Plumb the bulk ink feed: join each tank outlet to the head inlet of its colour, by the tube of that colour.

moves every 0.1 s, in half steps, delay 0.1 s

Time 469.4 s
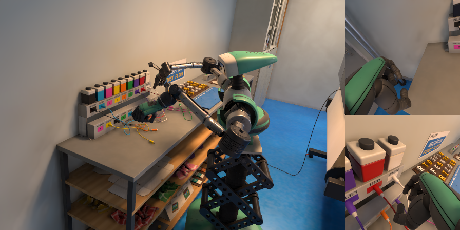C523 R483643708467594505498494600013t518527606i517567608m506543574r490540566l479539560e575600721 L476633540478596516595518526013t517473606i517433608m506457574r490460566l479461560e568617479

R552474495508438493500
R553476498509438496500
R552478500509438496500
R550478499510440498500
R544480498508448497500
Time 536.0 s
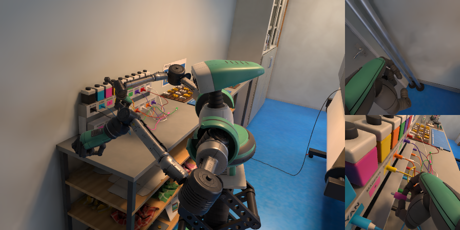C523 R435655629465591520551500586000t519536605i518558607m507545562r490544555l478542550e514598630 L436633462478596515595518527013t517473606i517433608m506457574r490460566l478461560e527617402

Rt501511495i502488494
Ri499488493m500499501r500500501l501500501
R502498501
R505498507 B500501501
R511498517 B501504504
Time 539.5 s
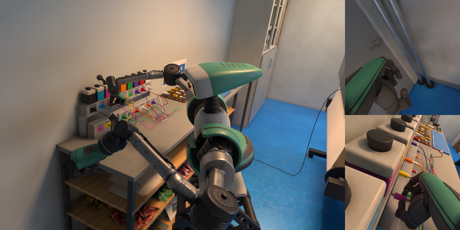C523 R427655635473595516552500586001t518535606i518558607m507545562r490544555l478542550e508596620 L437633434476596513591518537013t517473606i517433608m506457574r490460566l478461560e534617384

R487500503501498503500t503514493i503487493m500500501r500499500
R483500503t503516491i503485491
Rt504519489i504482489
R487502504t505521487i505480486
Rt505523485i505478484
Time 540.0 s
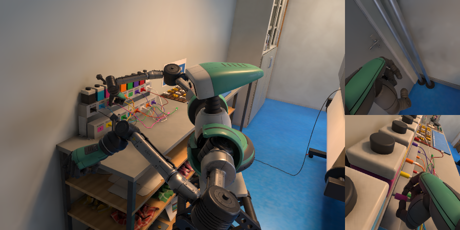C523 R426654635472594517552500586001t517536605i518558607m507545563r490543556l478542550e508596620 L437633434476596513591518537013t517473606i517433608m506457574r490460566l478461560e534617384

Rt505525483i506476482
hold
R495504502
R501504498
R513502493502498501500
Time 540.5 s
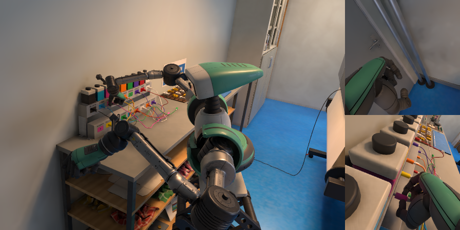C523 R425654635471594517551501586000t517537605i518558607m507545563r490543556l478542550e507596620 L437633434476596513591518537013t517473606i517433608m506457574r490460566l478461560e534617384

R525500486
R536500478503500504500
R537498476503500508500t504521486i505479485m500500499
R531500480503498508500t503518490i504482489m500501498r499501498l500500499
R523502482504498506500t502513493i503486492
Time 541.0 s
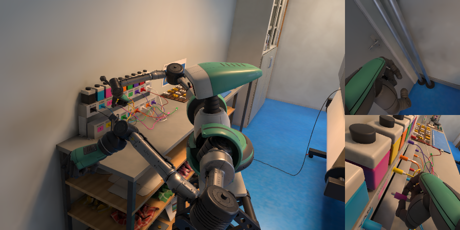C523 R431654631468593518551501586000t518536605i518558607m507545562r490543556l478542550e513595624 L437633434476596513591518537013t517473606i517433608m506457574r490460566l478461560e534617384

R514502487t501511495i502488494r500501499
R508500493m500500501
hold
Rt502512494m500499501r500499501l501500501
hold
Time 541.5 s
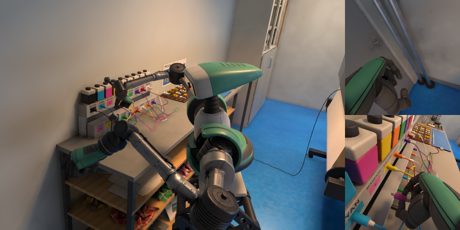C523 R435655628465592519550501587002t518536606i518558608m507546562r490544554l478542550e516595626 L437633434476596513591518537013t517473606i517433608m506457574r490460566l478461560e534617384

R501500498
R500500500
R494500508498502495500
R487500516494504490500
R480500521493504487500
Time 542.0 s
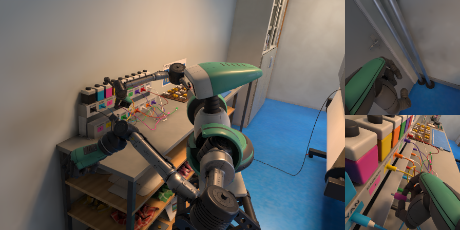C523 R434655629467592519550500586001t518536606i518558608m507545562r490543555l478542550e515595625 L437633434476596513591518537013t517473606i517433608m506457574r490460566l478461560e534617384

R474500525493502487500
R477500519
R480498512
R487498509
R487498507
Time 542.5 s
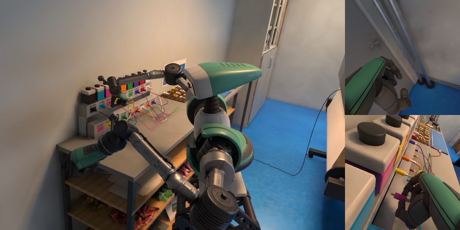C523 R429655634475596515552500586001t518536606i518558608m507545562r490543555l478542550e509595621 L436633434476596513591518537013t517473606i517433608m506457574r490460566l478461560e534617384

R490498506
R493498505
R494500504
R492500503502500501500
R488500501504500506500t502513493i503487492m500500501
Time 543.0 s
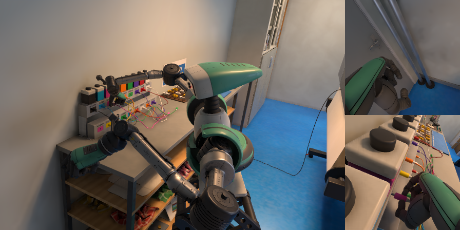C523 R427655635474595515552500586001t518536606i518558608m507545562r490543555l478542550e508595620 L437633434476596513591518537013t517473606i517433608m506457574r490460566l478461560e534617384

R483500503504498509500t503516491i504484489
R485502503504498506500t503518489i504482487
Rt504520488i505479486
Rt504522486i505477483
R487502503499498502500t505524484i506475481
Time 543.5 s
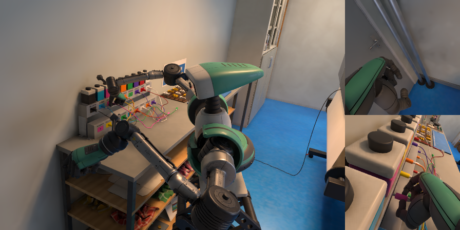C523 R426655635470594518552500586000t517536605i518559607m507545563r490543555l478542550e508595620 L437633434476596513591518537013t517473606i517433608m506457574r490460566l478461560e534617384

Rt504525483
hold
hold
R492502503
R498502499
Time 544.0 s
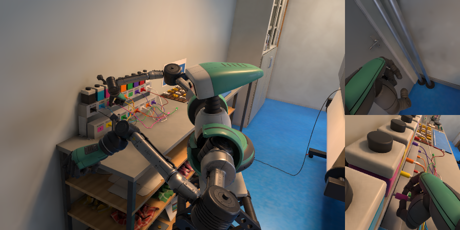C523 R426655635470594518552501586000t517537604i518559607m507545563r490543555l478542550e508595620 L437633434476596513591518537013t517473606i517433608m506457574r490460566l478461560e534617384

R511502492
R522500487502498501500
R532498481503498504500t504523484i506476483
R537496476504498506500t503519487i504480486m500500499r500501499
R531498478t503515491i504483490m500501498l500500499
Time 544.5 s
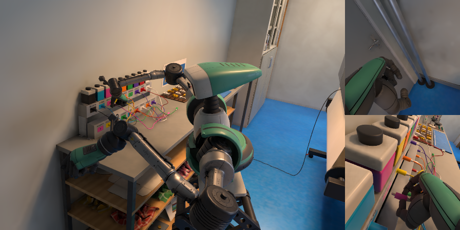C523 R429655632468593518550501586000t517537605i518559607m507545563r490543555l478542550e512595623 L436633434476596513591518537013t517473606i517433608m506457574r490460566l478461560e534617384

R523500482503500504500t502511494i503487493
R512500486
R506500492m500499501l500500501
R505500496i499488493r499500501
hold
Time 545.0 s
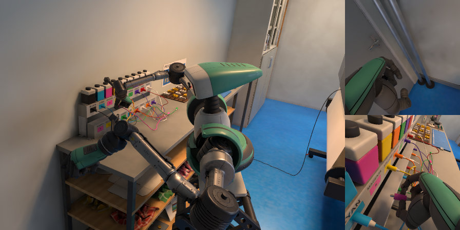C523 R434655628465591520550500587001t517536605i523558608m507546561r490544555l478542550e516594625 L437633434476596513591518537013t517473606i517433608m506457574r490460566l478461560e534617384

hold
hold
R493498505498504499500
R487498512499508497500
R480498517497512496500
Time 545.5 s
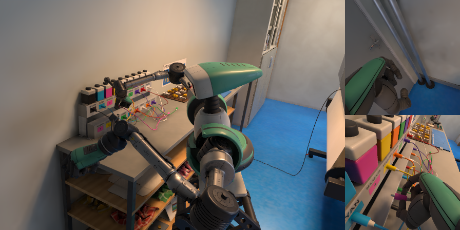C523 R434655628465592520551501586001t517536605i520558608m507545562r489544556l478542551e515594625 L437633434476596513591518537013t517473606i517433608m506457574r490460566l478461560e534617384

R474498520498514495500
R477496519497514496500
R484498514499510497500
R492498507t504512493
R498498504500502500500
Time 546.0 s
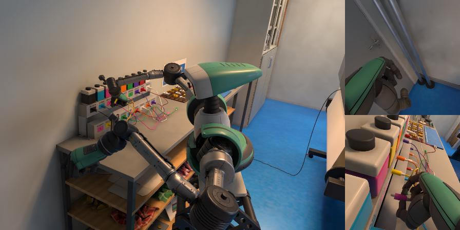C523 R429654633471593522560500580001t517536605i520558608m507545562r489544556l478542551e508594620 L436633434476596513591518537013t517473606i517433608m506457574r490460566l478461560e534617384

R500498500
hold
hold
R497500501
R495502502
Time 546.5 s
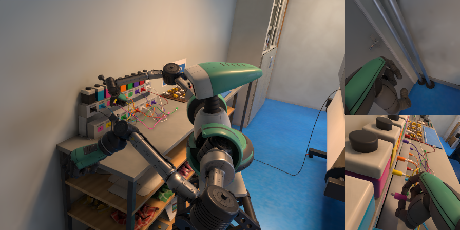C523 R429654633471593522561500579001t519536605i520558608m507545562r489544556l478542551e508595619 L437633434476596513591518537013t517473606i517433608m506457574r490460566l478461560e534617384

R492502503
R492500503
R492500503
R494500504
R494500504
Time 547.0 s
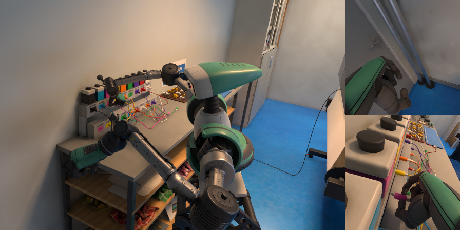C523 R427655634471593522561500579001t519536605i520558608m507545562r489544556l478542551e506595618 L437633434476596513591518537013t517473606i517433608m506457574r490460566l478461560e534617384

R495498502
R495498502500498500500
R492498503500494500500
R488500505500486500500t502515492i501486492
R484500505500480500500t503517490i502483489
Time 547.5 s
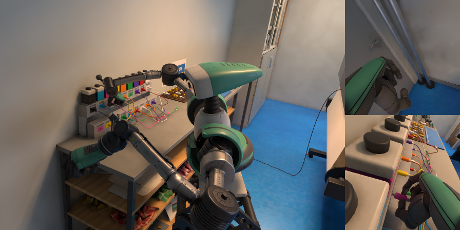C523 R426655634471593521560500580001t518536605i520559608m507545562r489544556l478542551e505595618 L437633434476596513591518537013t517473606i517433608m506457574r490460566l478461560e534617384

R487500504500484500500t504520488i503481487
R489502503500492500500t505522486i505479485
Rt504524484i505477483
Rt504525483i506476482
R489502503
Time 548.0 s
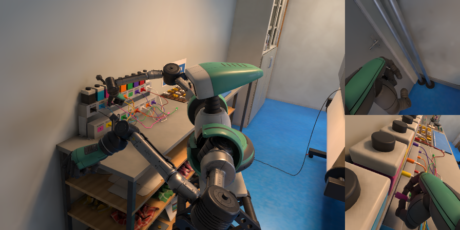C523 R425654635469593519552500586000t518537604i518559607m507545562r489544556l478542551e507595619 L437633434476596513591518537013t517473606i517433608m506457574r490460566l478461560e534617384

R486502506500502500500
R480504508500506500500
R477504511500510500500
R476504512498510499500t504523484
R476504512
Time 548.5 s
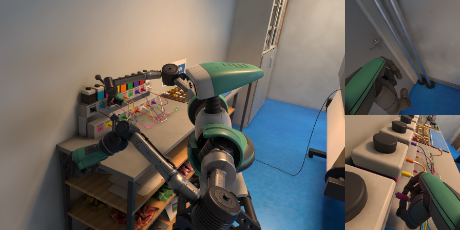C523 R424654635470593521556500583000t517538604i518559607m507545562r489544556l478542551e505595617 L438633433476596513591518537013t517473606i517433608m506457574r490460566l478461560e534617384

hold
hold
hold
R496502503500490500500
R505500498500484500500e526502524
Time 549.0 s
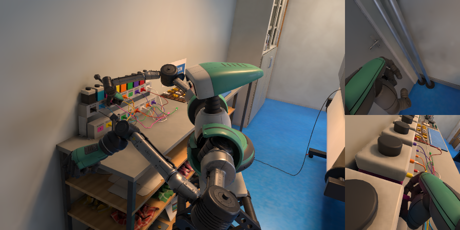C523 R423655636471593521557500582000t514539603i518560607m507545562r489544556l478542551e503596616 L437633434476596513591518537013t517473606i517433608m506457574r490460566l478461560e534617384

R505502498
hold
R501500498500498500500
hold
hold
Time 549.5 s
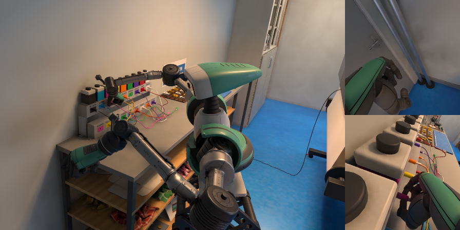C523 R423655636469593519551500586000t516538604i518559607m507545562r489544556l478542551e507596619 L437633434476596513591518537013t517473606i517433608m506457574r490460566l478461560e534617384

Rt503518489i504480487
R500500500t501507497i501492497
R498500499t500499500i500499500
R497500501t500499500i499501500
Rt500498500i500501499
Rt501498501i500501499
Rt501494500i500504499m500499502r500499501l500499501
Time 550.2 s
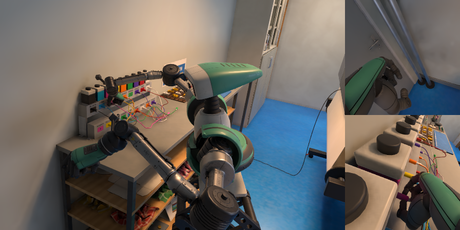C523 R423655636469593518551500586003t516536604i518562608m507545562r489544556l478542551e507596619 L437633434476596513591518537013t517473606i517433608m506457574r490460566l478461560e534617384

Rt501492502i499505500m500499506r500498505l500499503
Rm500500507r500499504l501499504
R504496497m500500506r500498506l501498506
R513486491m500500506r500500504l501499503
R524476483501494498500i500499500
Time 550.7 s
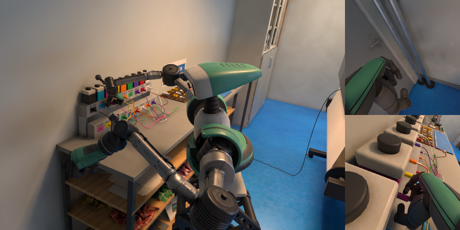C523 R423655636469593518551500586013t517527606i517567608m507544569r490542561l478541555e507596619 L437633434476596513591518537013t517473606i517433608m506457574r490460566l478461560e534617384

R532468472500476496500r500500502l500500502
R536466465501458494500m500500501
R534468464504444493500
R530472464505436491500r500499501l501500501
R527474460505434491500
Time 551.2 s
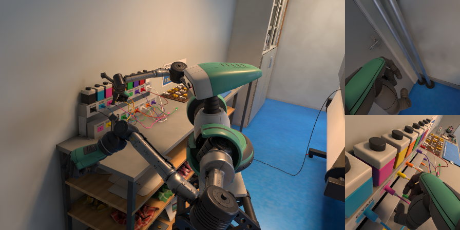C523 R431647628468594511526497596013t517527606i517566608m507544574r490541564l478540559e519593626 L437633434476596513591518537013t517473606i517433608m506457574r490460566l478461560e534617384

R525474459506434492500r500499501l501499501
R524474458508434493500
R524474458509434496500
R525476456509434496500
R523478455508434497500
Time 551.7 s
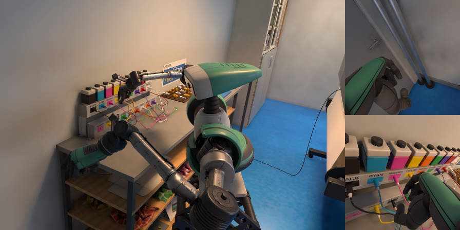C523 R438640617471596499466490593013t517527606i517566608m507544574r490540566l479539560e535598635 L437633434476596513591518537013t517473606i517433608m506457574r490460566l478461560e534617384

R523478455508434497500
R521480459507436499500
R516482463506444501500
R513486471506458501500
R508490479504472502500
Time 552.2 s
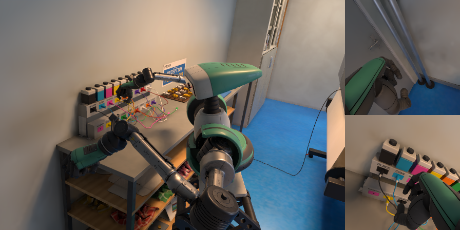C523 R443634605475596491421484559013t517527606i517566608m507544574r490540566l479539560e546611639 L437633434476596513591518537013t517473606i517433608m506457574r490460566l478461560e534617384

R506494488502482501500
hold
hold
hold
B499498499
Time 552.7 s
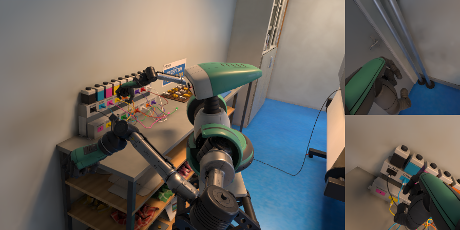C523 R445633602475596490413482546013t517527606i517566608m507544574r490540566l479539560e548614640 L437633434476596513591518537013t517473606i517433608m506457574r490460566l478461560e534617384

B497492493
B494483485
B491472476
B487464468
B485458463
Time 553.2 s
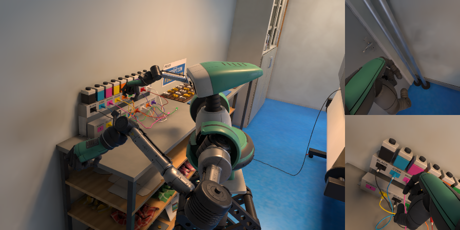C523 R453633616475596492416482551013t517527606i517566608m507544574r490540566l479539560e556614647 L436633448477596515593517532013t517473606i517433608m506457574r490460566l478461560e532617392

B483455460
B483454460
B484456461
B486461465
B488468471
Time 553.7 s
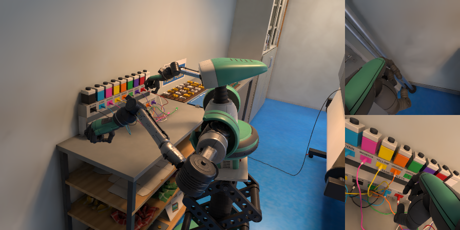C523 R480633654474596495424483562013t517527606i517566608m507544574r490540566l479539560e586614669 L440633491479596517597518518013t517473606i517433608m506457574r490460566l478461560e526617420

B491476479
B495486488
B499493494
B500491491
B499480482
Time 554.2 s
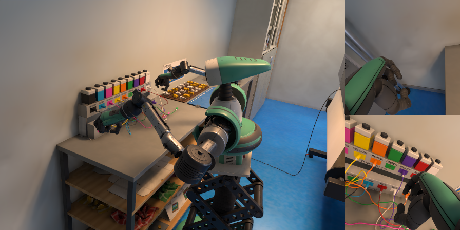C523 R493633667473596496428482567013t517527606i517566608m507544574r490540566l479539560e602614678 L443633507480596518598518513013t517473606i517433608m506457574r490460566l478461560e524617434

B497467472
B496457464
B495450459
B495448456
B495449456
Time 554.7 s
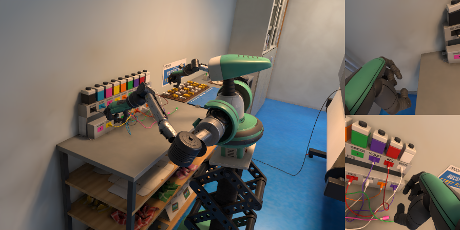C523 R516633697473596499436483575013t517527606i517566608m507544574r490540566l479539560e622614691 L447633543483596521598518501013t517473606i517433608m506457574r490460566l478461560e520617457

B495454459
B496460465
B497469473
B498479482
B499490491
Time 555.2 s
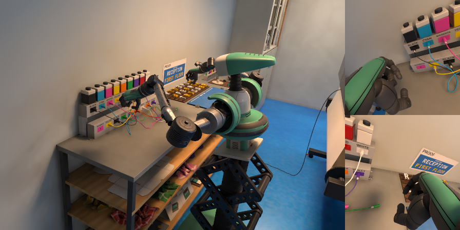C523 R545633724473596502446483583013t517527606i517566608m507544574r490540566l479539560e652614706 L457633580485596522598518488013t517473606i517433608m506457574r490460566l478461560e517617487

B502491492
B504480483
B506464470
B508452459
B509444453
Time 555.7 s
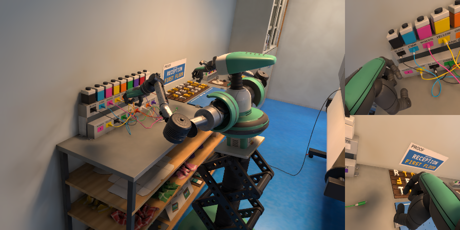C523 R558632736474596506452482586013t517527606i517566608m507544574r490540566l479539560e663614712 L460634599488596525597517481013t517473606i517433608m506457574r490460566l478461560e516617502

B509441451
B508444453
B507453458
B505464468
R496496494 B503477480
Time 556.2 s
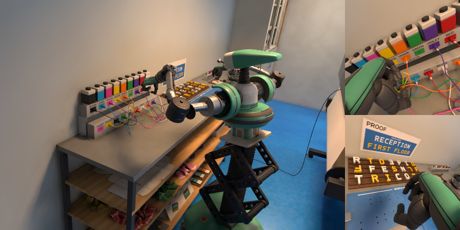C523 R598633769475596509467483593013t517527606i517566608m507544574r490540566l479539560e697614726 L478633651491596525592518465013t517473606i517433608m506457574r490460566l478461560e516617544

hold
hold
hold
hold
hold
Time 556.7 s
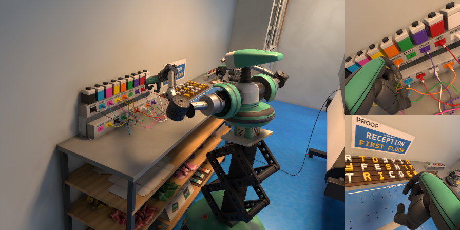C523 R602633771475596510469482593013t517527606i517566608m507544574r490540566l479539560e704614728 L480633655492596526591518463013t517473606i517433608m506457574r490460566l478461560e517617553

hold
hold
hold
hold
hold
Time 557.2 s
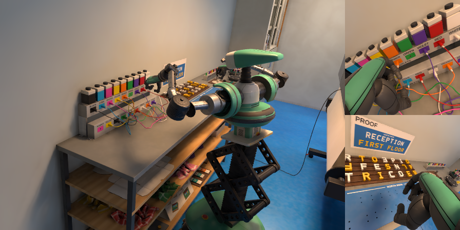C523 R603633772475596510469483594013t517527606i517566608m507544574r490540566l479539560e704614728 L481633656492596526591518463013t517473606i517433608m506457574r490460566l478461560e517617553

L509502513
L519508528501498498500
L534518549503498495500
L546524568505498491500
L555530582505496491500
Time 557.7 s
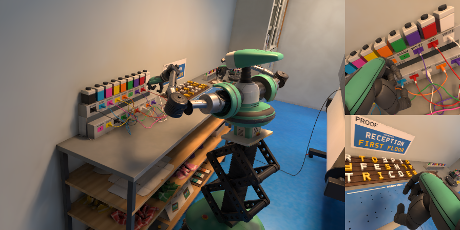C523 R603633772475596510469483594013t517527606i517566608m507544574r490540566l479539560e704614728 L486636664494596527592516465013t517473606i517433608m506457574r490460566l478461560e514615557

L558532588505496491500
L558536588505496491500e466478584
L557538585506496492500e473480587
L558538584506496492500e479484590
L557542583507496490500
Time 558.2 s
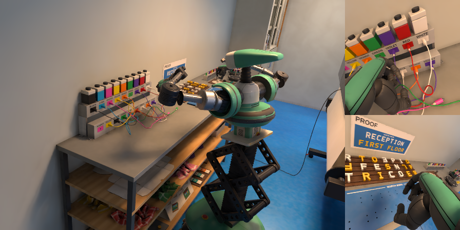C523 R603633772475596510469483594013t517527606i517566608m507544574r490540566l479539560e704614728 L501645687500595531594510469013t517473606i517433608m506457574r490460566l478461560e505610578

L555544582507496490500
L555550582506496492500
L554554579506496492500
L551560576506498492500e506516586
L547568567506498492500e511522580
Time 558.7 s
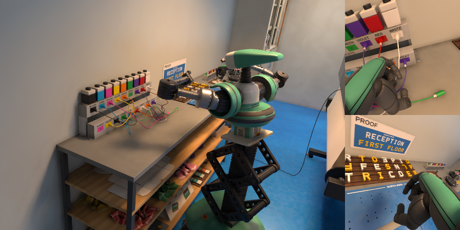C523 R603633772475596510469483594013t517527606i517566608m507544574r490540566l479539560e704614728 L516658709507593536596504473013t517473606i517433608m506457574r490460566l478461560e503611603

L540574558506496492500e512532569
L530574542e510536550
L518566527504498497500e508532533
L508548511e506522519
L503530504
